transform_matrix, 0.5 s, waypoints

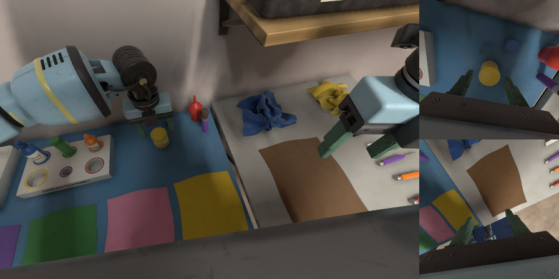R 314 -250 232, 2 0 -100, -15 -99 0, 70. L 540 98 44, 0 1 -100, 13 -99 -1, 68. Base. Head -8 56. Camera 198 -10 478, 55 -8 -83, -14 -99 0
right matrix: 0.989 -0.146 0.015 0.314 -0.146 -0.989 0.001 -0.250 0.015 -0.004 -1.000 0.232; gripper: 0.070
left matrix: 0.991 0.131 -0.002 0.540 0.131 -0.991 0.015 0.098 0.000 -0.015 -1.000 0.044; gripper: 0.068
base: 0.000 0.000 0.000
head: -0.139 0.976

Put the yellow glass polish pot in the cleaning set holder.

left matrix: 0.991 0.130 -0.002 0.539 0.130 -0.991 0.014 0.097 0.000 -0.014 -1.000 0.023; gripper: 0.065
head: -0.140 0.975
